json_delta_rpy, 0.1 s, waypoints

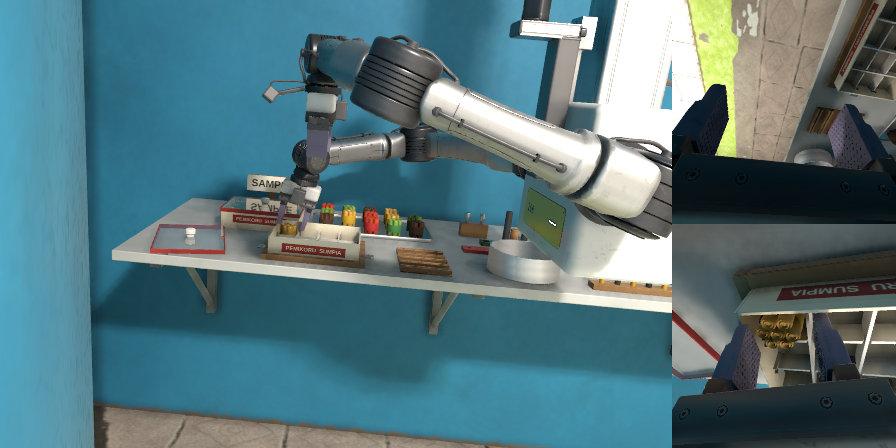R 586 -364 61, 21 0 -98, -98 1 -21, 51. L 513 -71 286, 0 0 -100, 0 -100 0, 94. Base. Camera 443 997 407, 2 -97 -24, -100 -4 8

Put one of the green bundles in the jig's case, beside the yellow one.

{"right": {"position": {"x": 11.4, "y": 0.7, "z": 1.9}}, "left": {"position": {"x": 0.2, "y": 0.0, "z": 0.1}}, "base": {"forward": -0.1, "left": 0.0, "turn_left": 0.0}}
